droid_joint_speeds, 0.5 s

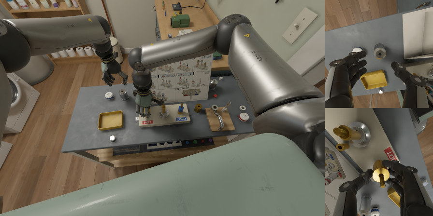R joints 92 16 -107 97 -72 2 28, 483 -35 83, -4 3 -100, -79 61 5, 32, tips 0 -22 145, 23 16 145, 0 28 147, -23 17 145. L joints 103 1 -131 56 -61 32 -148, 673 82 142, 1 0 -100, -44 -90 0, 58, tips 0 39 145, 23 -37 146, 0 -37 147, -23 -37 146. Torso joints 760. Base. Head -16 58. Camera 124 -19 672, 51 -15 -85, -27 -96 0

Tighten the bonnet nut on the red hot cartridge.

[-0.11, 0.08, 0.16, 0.11, -0.10, -0.21, 2.23, 0.86, 0.000, -0.002, 0.001, 0.000, 0.003, 0.000, 0.000, 0.000, 0.000, 0.000, 0.000, 0.000, 0.00, 0.00, 0.00, -0.01, 0.00, 0.01, 0.00, 0.54, 0.000, 0.000, 0.000, 0.000, 0.000, 0.000, 0.000, 0.000, 0.000, 0.000, 0.000, 0.000, -0.003, 0.000, 0.000, 0.000, 0.00, 0.00]
